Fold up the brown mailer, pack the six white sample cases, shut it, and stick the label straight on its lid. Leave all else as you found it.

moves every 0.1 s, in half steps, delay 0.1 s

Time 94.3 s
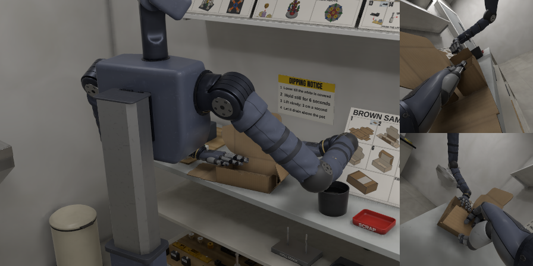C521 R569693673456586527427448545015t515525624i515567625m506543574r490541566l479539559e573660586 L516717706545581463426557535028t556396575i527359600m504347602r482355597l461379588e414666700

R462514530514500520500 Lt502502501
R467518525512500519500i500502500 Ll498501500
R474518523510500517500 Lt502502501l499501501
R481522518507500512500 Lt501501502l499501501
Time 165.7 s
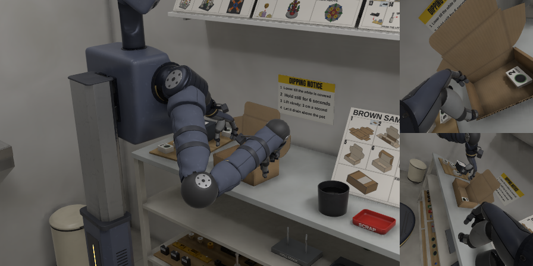C521 R542675632500599514494486599012t516528625i515566625m507544574r490540566l479539560e492648548 L515686730501600500428500431070t515496625i524411626m507412625r490460566l479461560e431662756

L434510608500494500500e394462547
L437514611502494500500e398454542
L441516611500494500500e404448533
L453512594500494500500e425452523
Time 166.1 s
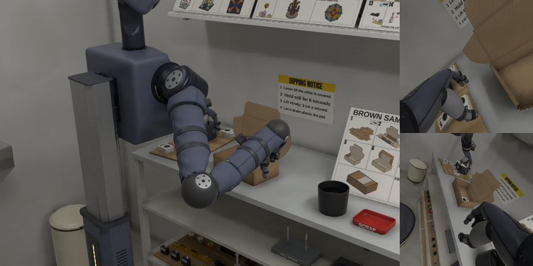C521 R542675632500599514494486599012t516528625i515566625m507544574r490540566l479539560e492648548 L499688754500600500431500428070t515496625i524411626m507412625r490460566l479461560e408654767

L476506550
L495502513
hold
hold
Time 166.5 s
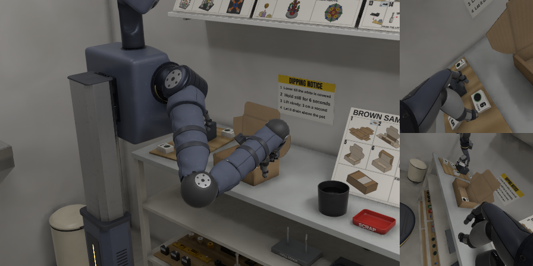C521 R542675632500599514494486599012t516528625i515566625m507544574r490540566l479539560e492648548 L493690766500600500432500426070t515496625i524411626m507412625r490460566l479461560e397647770

hold
hold
hold
hold
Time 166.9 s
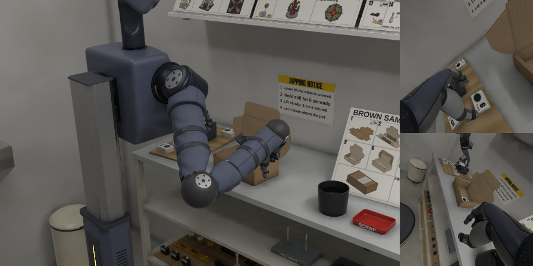C521 R542675632500599514494486599012t516528625i515566625m507544574r490540566l479539560e492648548 L493690766500600500433500426070t515496625i524411626m507412625r490460566l479461560e398647769

L498530501t500502500i500498500m500497500
L495560503
L495566503
L498558501
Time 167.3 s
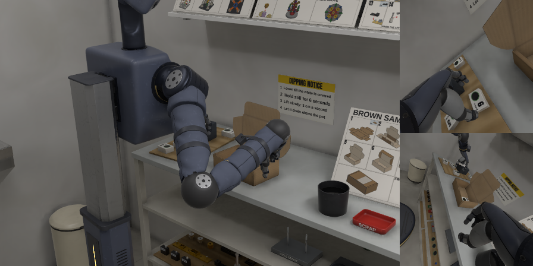C521 R542675632500599514494486599012t516528625i515566625m507544574r490540566l479539560e492648548 L492697767500600500433500426073t515497625i524409626m507409625r490460566l479461560e396649768

L498554500
L498550500
L500530500
L500510500
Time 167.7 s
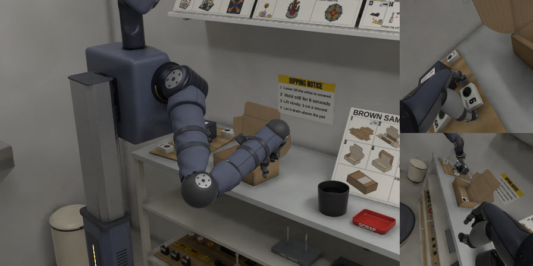C521 R542675632500599514494486599012t516528625i515566625m507544574r490540566l479539560e492648548 L492709767500600500432500426073t515497625i524409626m507409625r490460566l479461560e396653765

hold
hold
Lt500496500i499504500m500505500
hold
Li500504500m500505500
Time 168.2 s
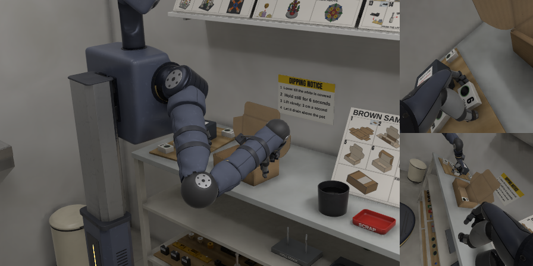C521 R542675632500599514494486599012t516528625i515566625m507544574r490540566l479539560e492648548 L492710767500600500432500426072t515497625i524410626m506410625r490460566l479461560e396653764

Lt500497500i500504500m500505500
Lt500497500i500504500m500505500
Lt500497500i500504500m500505500
Lt500496500i500504500m500505500
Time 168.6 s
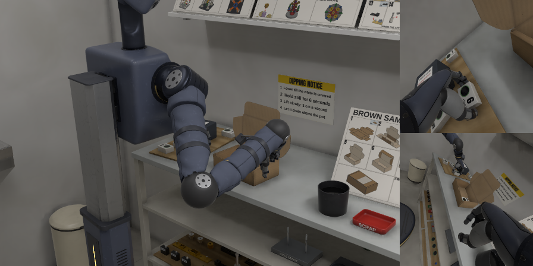C521 R542675632500599514494486599012t516528625i515566625m507544574r490540566l479539560e492648548 L492710767500600500432500426061t515492625i524416626m506417625r490460566l479461560e396653764

Li500505500m500505500
Lt500501500i500505500m499500500
Li500505500m500499500
L500480500t500496500i500501500m500502500
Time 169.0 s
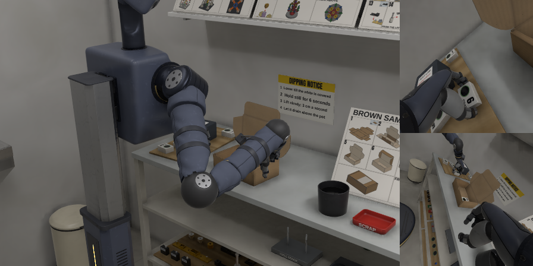C521 R542675632500599514494486599012t516528625i515566625m507544574r490540566l479539560e492648548 L492710767500600500432500426056t515491625i524420626m506420625r490460566l479461560e396653764

L500444500t501487499i500503499m500506499r500500498l500500498
L500418498t501480498i499506499m500509498r500500497l501500497e505472524
L501414494i499508499r500500497e508470527
L513428472500504502500t501482498i499510499m500511498r500500497l501499497
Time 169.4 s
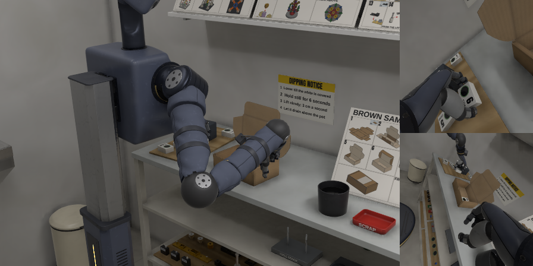C521 R542675632500599514494486599012t516528625i515566625m507544574r490540566l479539560e492648548 L492699767500600500433501426054t515489624i524421625m506421625r490460564l479461558e396650767

L531450429500508502500t501482498r500500497
L547466398500510500500l500500498
L557474388500508500500m500510498r500499497l500500498
L567480388500508500500
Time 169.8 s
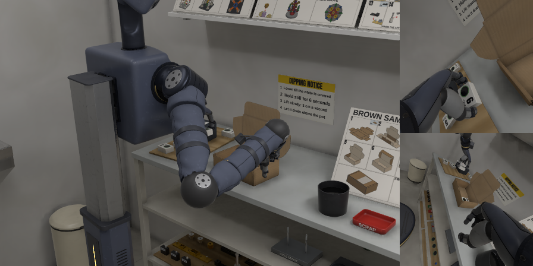C521 R542675632500599514494486599012t516528625i515566625m507544574r490540566l479539560e492648548 L498687753500600500429500430053t515489624i524422625m506422625r490460561l479460555e407653767

L577488393500506500500r500499497l500499498e620534452
L583498400500504500500e620524446
L589510408500504500500e611518438
L594524415500506500500r500499499l500499498e596512434
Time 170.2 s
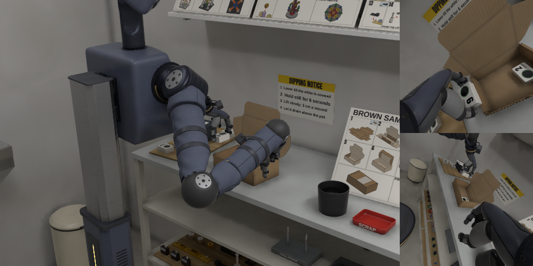C521 R542675632500599514494486599012t516528625i515566625m507544574r490540566l479539560e492648548 L515685730500600500426500433053t515489624i524422625m507422625r490459557l478459553e433661756

L592534425500506500500e581506437
L568550446e551508450
L533564475499502498500r499499499e511514472
L507574496499502498500e485516486
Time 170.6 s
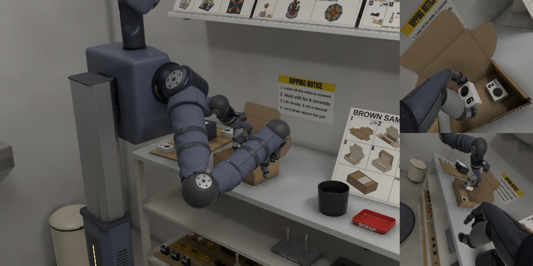C521 R542676631500599514494486599012t516528625i515566625m507544574r490540566l479539560e492648548 L534692714499600501424500435053t515489624i524422625m507422625r490458557l478458551e451663743

L499574504e478516491
L497564503e481514492
L498546501e487510495
L500528500
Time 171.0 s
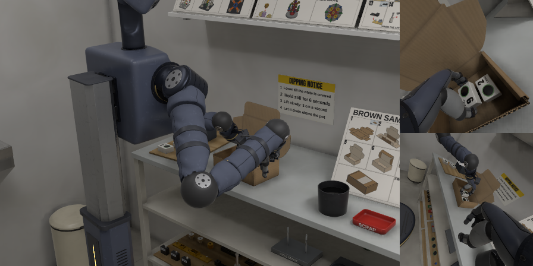C521 R542675632500599514493486599012t516528625i515566625m507544574r490540566l479539560e492648548 L535707713500600500423500436053t515489624i524422625m507422625r489457556l478458551e448666740

hold
hold
hold
hold
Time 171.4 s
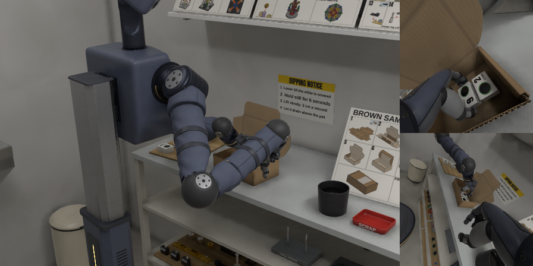C521 R542675632500599514494486599012t516528625i515566625m507544574r490540566l479539560e492648548 L535711713500600500423500436053t515489624i524422625m507422625r489457556l478458551e447667740

Lt500491500i500505500m500505499
Lt500499500i500501500m500501500
Lt500501500i500498500m500498500
Lt500502500i500497500m500497500
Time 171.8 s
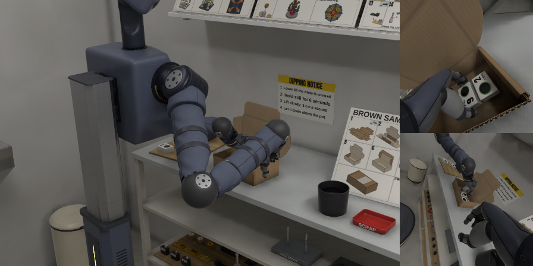C521 R542675632500599514494486599012t516528625i515566625m507544574r490540566l479539560e492648548 L535711713500600500423500436054t515491625i524421626m507421625r489457556l478458551e447667740

Lt500503500i500496500m500496500
Lt500507500i500492500m500491500r500501502l500501501
Lt500504500r501503503l501503503
Lt500501500m500495500r500502506l500501504
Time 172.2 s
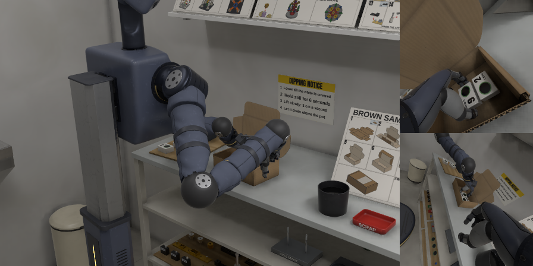C521 R542675632500599514494486599012t516528625i515566625m507544574r490540566l479539560e492648548 L535711713500600500423500436064t515495625i524416626m507416626r489458556l478458551e447667740

L500480500r500501504l501501503
L500444500r500500503l501500506
L500420502r500500502
L497414503500502500500r500500502e521480517
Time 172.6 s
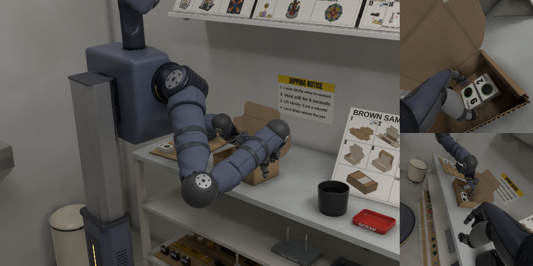C521 R542675632500599514494486599012t516528625i515566625m507544574r490540566l479539560e492648548 L535705713500600500423500436070t515496625i524412626m507411626r490460562l479461556e448666741

L476428517500514502500r500500502l500500501e495478540
L445448543500532502500r500500502e446478574
L417466565500546500500r500500502e401472596
L402478578500554500500e371456605
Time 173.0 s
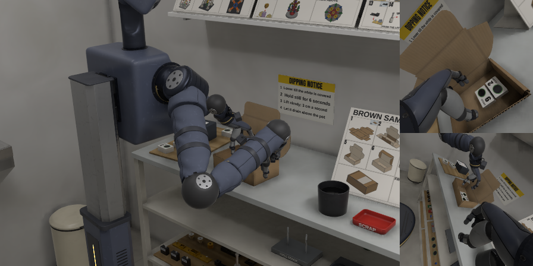C521 R543676631500599514494486599012t516528625i515566625m507544574r490540566l479539560e492648548 L530690717500600500416500446070t515496625i524412626m507411626r490460564l479461559e444662750

L395488580500558500500e352438599
L395494580498560501500
L395500578498560501500
L395504578498560501500
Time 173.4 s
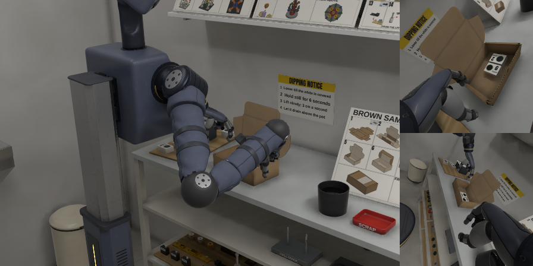C521 R542675632500599514494486599012t516528625i515566625m507544574r490540566l479539560e492648548 L507686734500600501401500486070t515496625i524412626m507411626r490460566l479461559e413649770

L400506575498558500500
L409506573498552500500e404396514
L414508568498546500500e427412503
L419508567498546500500
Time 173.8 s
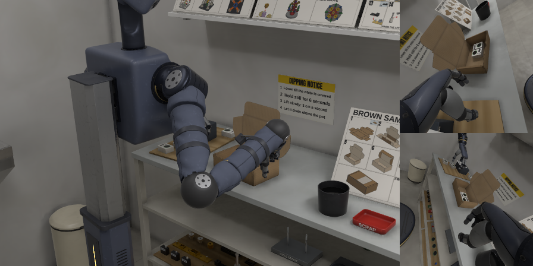C521 R542675632500599514494486599012t516528625i515566625m507544574r490540566l479539560e492648548 L485687750500600501404499529070t515496625i524412626m507411626r490460566l479461559e386626777

L419508567500546500500
L413510572500550500500
L404512576498554501500
L422508562498544500500
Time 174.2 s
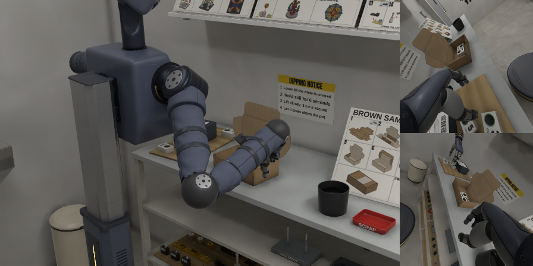C521 R542675632500599514494486599012t516528625i515566625m507544574r490540566l479539560e492648548 L466689764500600501421500561070t515496625i524412626m507411626r490460566l479461559e375614775

L462504530500522500500
hold
hold
hold
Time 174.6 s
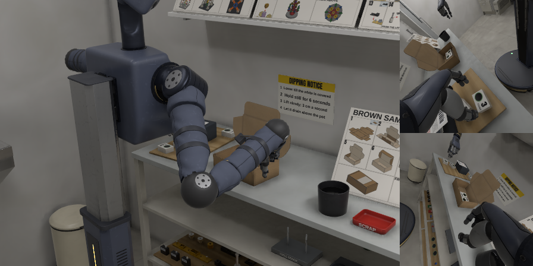C521 R542675632500599514494486599012t516528625i515566625m507544574r490540566l479539560e492648548 L455690772501600500435500576070t515496625i524412626m507411626r490460566l479461559e372612774

hold
L498530501500502500500t500502500i500497500m500498500
L498560501
L500566502
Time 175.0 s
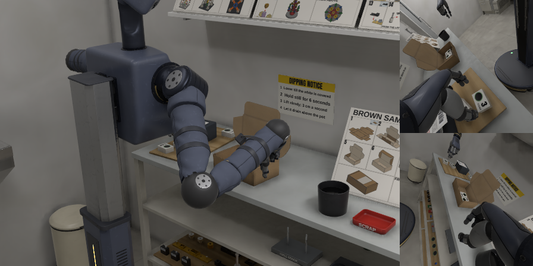C521 R542675632500599514494486599012t516528625i515566625m507544574r490540566l479539560e492648548 L455692772500600500435500576070t515496625i524411626m507411626r490460566l479461559e373613774

L500560502
L500556500
L499548498
L498530500
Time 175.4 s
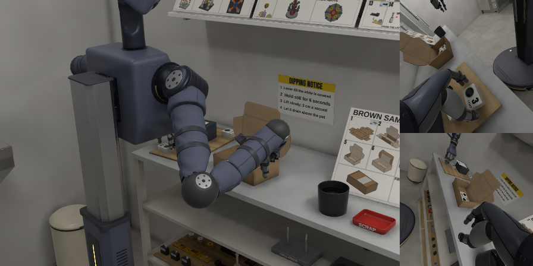C521 R542675632500599514494486599012t516528625i515566625m507544574r490540566l479539560e492648548 L455706773500600500436500577073t515497625i524409626m507409626r490460566l479461559e377620775

L500510500
hold
hold
Lt500497500i500503500m500504500
Lt500496500i500504500m500505500
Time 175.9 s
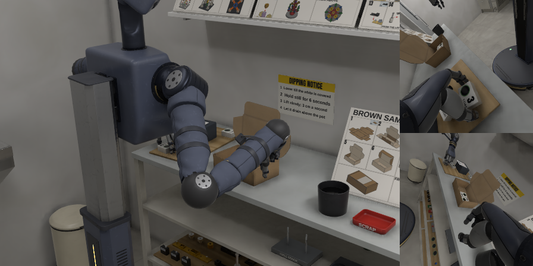C521 R542675632500599514494486599012t516528625i515566625m507544574r490540566l479539560e492648548 L455710772500600500436500577074t515497625i524409626m507409626r490460566l479461559e378622774

Li500504500m500505500
Lt500496500i500504500m500505500
Li500504500m500505500
Lt500497500i500504500m500505500
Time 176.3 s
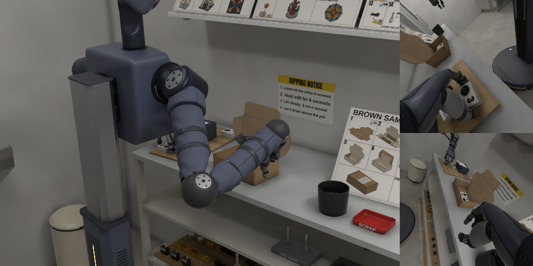C521 R542675632500599514494486599012t516528625i515566625m507544574r490540566l479539560e492648548 L455710772500600500436500577064t515493625i524414626m507415626r490460566l479461559e378622774

Lt500497500i500505500m500505500
Lt500496500i500505500m500505500
Lt500501500i500505500m500501500
Li500505500
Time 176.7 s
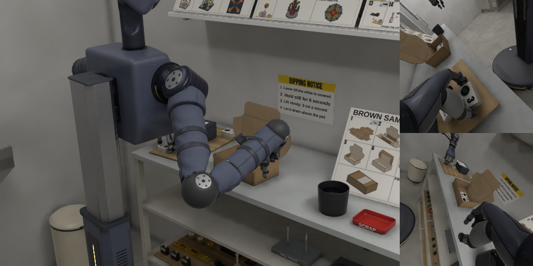C521 R542675632500599514494486599012t516528625i515566625m507544574r490540566l479539560e492648548 L455710772500600500436500577056t515491625i524419626m507420626r490460566l479461559e378622774

Lt500496500i500501500m500503499
Lt500487499i499503499m500506498r500499498l500500498
Lt501480498i499506499m499508498r500500497
Li499507499m499508498r500500497l501500497
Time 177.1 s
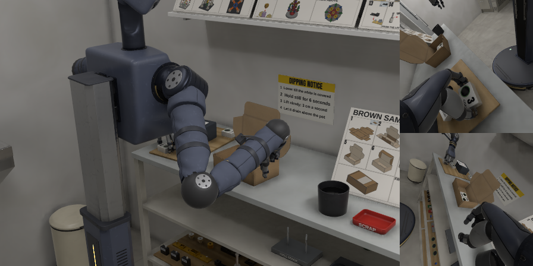C521 R542675632500599514494486599012t516528625i515566625m507544574r490540566l479539560e492648548 L455710772500600500436500577055t515491625i524421625m507421625r490460565l479461559e378622774

L500492500t501481498i500509499m500510498r500500497
L500460500r500500497l501499498
L500428500r500500497l501499498
L505414497500498500500i499509499r500500497l500500498
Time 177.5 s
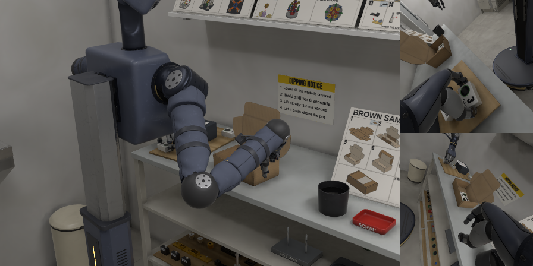C521 R542675632500599514494486599012t516528625i515566625m507544574r490540566l479539560e492648548 L455706772500600500436500576053t515489624i524421625m507421625r490460561l479460556e376620774

L513418489500492500500l500500498
L545442467500472500500m499510498r500499497l500500498
L576470446500452502500
L588484439500446500500l500499498
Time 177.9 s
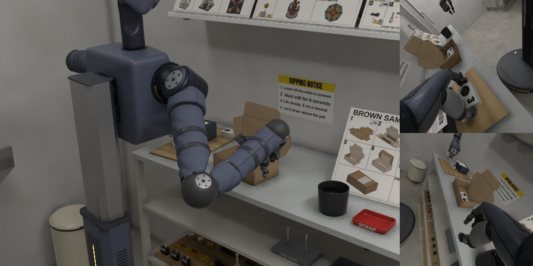C521 R542675632500599514494486599012t516528625i515566625m507544574r490540566l479539560e492648548 L460690769500600501428499570053t515490624i524422625m507422625r490460558l479460553e373613774

L582488441500448500500e534524512
L577490442498450500500r499499499e544534512
L580490441499450498500e552558506
L580490441500450498500e561590494
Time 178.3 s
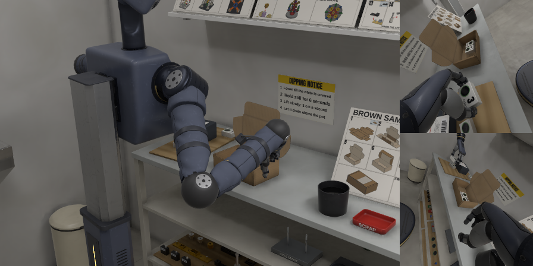C521 R542675632500599514494486599012t516528625i515566625m507544574r490540566l479539560e492648548 L478687756499600500407499537053t515490624i524422625m506422625r490459557l478459551e381619777

L586490438500444500500r500498499l500499500e584608483
L598492431500436500500
L608496425502432500500
L610508423502430500500
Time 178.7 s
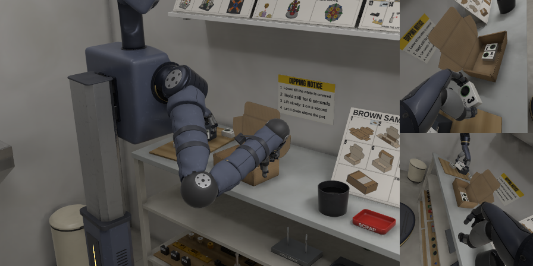C521 R542675632500599514494486599012t516528625i515566625m507544574r490540566l479539560e492647548 L498685743500600499400500495053t515490624i524422625m506422625r490457556l478458551e400641774

L606518424502430500500
L599532427502436500500
L578548440502450500500e605544410
L541566466502472500500e546528445
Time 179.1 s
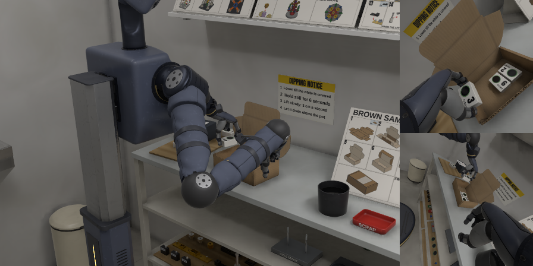C521 R542675632500599514494486599012t516528625i515566625m507544574r490540566l479539560e492648548 L522688727500600499415500447053t515490624i524422625m506422625r490457556l478458551e434662755

L513576489502488500500e503520472
L498578500
L496566501
L498550500
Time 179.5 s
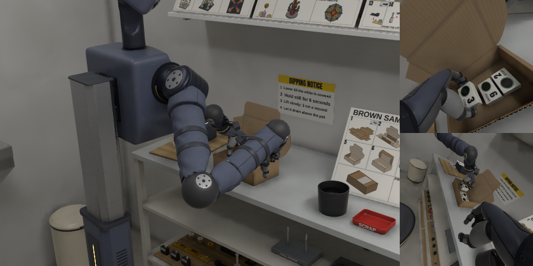C521 R542675632500599514493486599012t516528625i515566625m507544574r490540566l479539560e492648548 L528703722500600500424500436053t515490624i524422625m506422625r490457556l478458551e439666747

L500530498
L500514500
hold
L498500501
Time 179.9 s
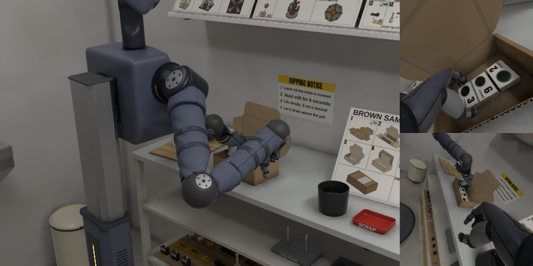C521 R542676631500599514494486599012t516528625i515566625m507544574r490540566l479539560e492648548 L528711722500600501423500436053t515490624i524422625m506422625r490457556l478458551e437668745

hold
Lt500490499i500505499m500505499
Lt500499500i500501500m500501500
Lt500501500i500499500m500499500
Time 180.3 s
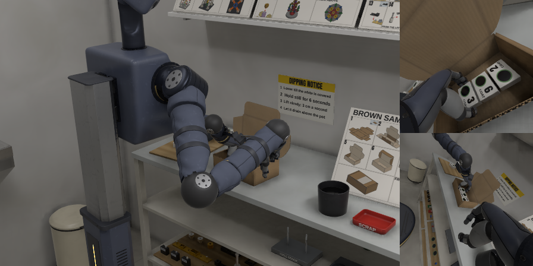C521 R542675632500599514494486599012t516528625i515566625m507544574r490540566l479539560e492648548 L527711722500600501423500436053t515490624i524422625m506422625r490457556l478458551e437668745

Lt500502500i500497500m500497500
Lt500503500i500496500m500496500
Lt500506500i500492500m500491500r500501502l500501501
Lt500504500i500493500r500502504l501502503
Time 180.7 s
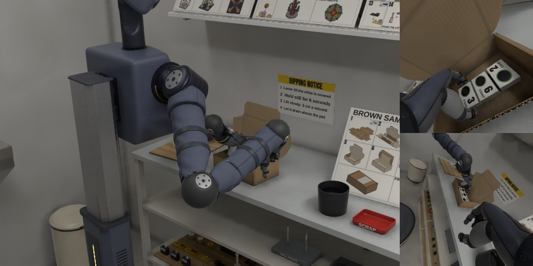C521 R542675632500599514494486599012t516528625i515566625m507544574r490540566l479539560e492648548 L527711722500600501423500436059t515493624i524419625m506419625r490457556l478458551e437668745

Lt500501500i500495500r500504505l501502506
Lr500501506l500501504
Lr500500504l500500502
L500484500r500499503l500500502
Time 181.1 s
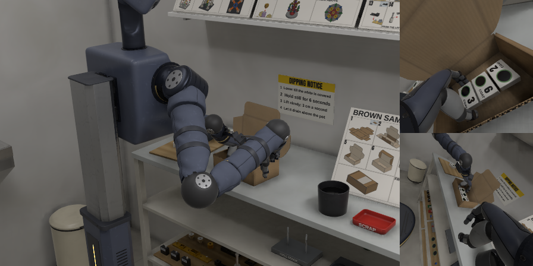C521 R542675632500599514494486599012t516528625i515566625m507544574r490540566l479539560e492648548 L527711722500600501423500436070t515496624i524412625m506411625r490460561l478460556e437668745

L500450500r500500502
L500424500r500500502e519484517
L500418500l501500501e523480518
L487426511504508501500r500500501
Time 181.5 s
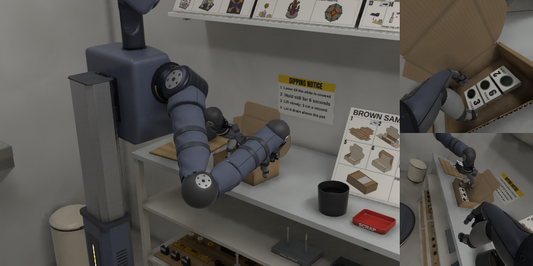C521 R542675632500599514494486599012t516528625i515566625m507544574r490540566l479539560e492648548 L528701722500600500423501436069t515496624i524411625m506411625r490459565l478460558e439666747

L459440534510522502500l500500501
L433458556516534504500l500501501
L416474569521540505500
L406486575524544504500e384440582
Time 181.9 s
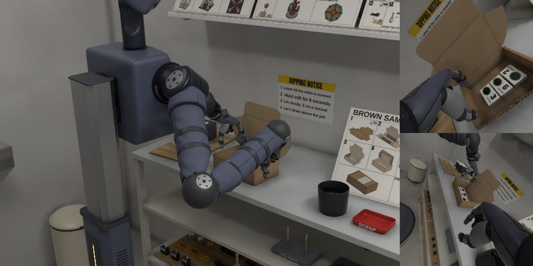C521 R543676631500599514494486599012t516528625i515566625m507544574r490540566l479539560e492648548 L519688729500600508415504448069t515496624i524411625m506411625r490459566l478461559e433661757

L404496576524548504500
L405504574523548505500
L405514574523546505500
L404518576524546504500
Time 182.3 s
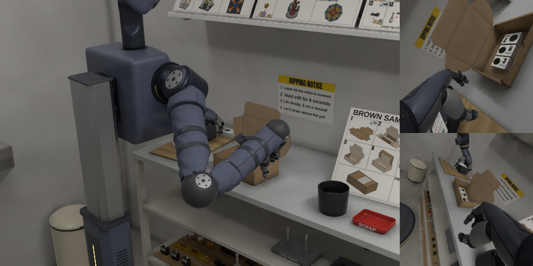C521 R542675632500599514494486599012t516528625i515566625m507544574r490540566l479539560e492648548 L498686746502596526402507482069t515496624i524411625m506411625r490459566l478461559e404645772

L404522576524546504500
L404524576524544504500
L406524579524544504500
L423518564518536504500
